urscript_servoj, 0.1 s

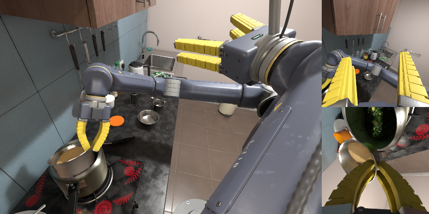R joints 81 1 -58 64 -122 104 -107, 662 166 335, -11 59 -80, -74 -59 -33, 2. L joints 103 39 -39 141 -134 84 60, 387 37 703, 60 -80 -7, -74 -58 35, 110. Camera 401 407 782, 14 -77 -63, -96 -25 10
servoj([1.4090, 0.0207, -1.0078, 1.1222, -2.1270, 1.8216, -1.8674]) # right
rq_move(251) # right
servoj([1.7989, 0.6739, -0.6790, 2.4631, -2.3369, 1.4624, 1.0440]) # left
rq_move(0) # left

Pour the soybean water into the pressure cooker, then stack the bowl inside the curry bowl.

servoj([1.4033, 0.0133, -0.9882, 1.0673, -2.0791, 1.8379, -1.9053]) # right
rq_move(254) # right
